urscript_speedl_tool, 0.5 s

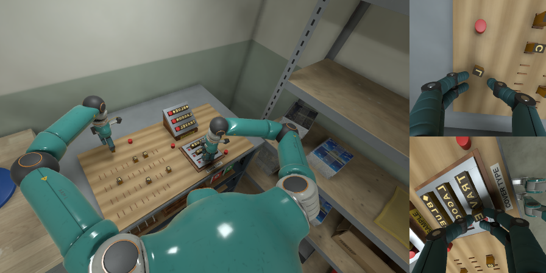R 102 743 540, -9 99 13, 27 15 -95, 12, tips 0 -15 145, 12 18 147, -12 10 144. L -341 741 551, -1 100 1, 66 1 -75, 32, tips 0 25 146, 12 -23 146, -12 -24 147. Base. Camera 1657, 10 75 66, 99 -14 0

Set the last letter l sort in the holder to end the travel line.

speedl(in_tool([0.006, 0.004, 0.017, -0.03, 0.00, -0.02]), a=5) # right
rq_move(255) # right
set_thumb([0.000, 0.003, 0.000]) # right
set_index([0.000, 0.000, 0.000]) # right
set_middle([0.000, 0.000, 0.000]) # right
speedl(in_tool([0.006, 0.002, 0.055, 0.00, 0.00, 0.00]), a=5) # left
rq_move(232) # left
set_thumb([0.000, -0.018, 0.000]) # left
set_index([0.000, 0.016, 0.000]) # left
set_middle([0.000, 0.017, 0.000]) # left
set_base([0.000, 0.000, 0.000])
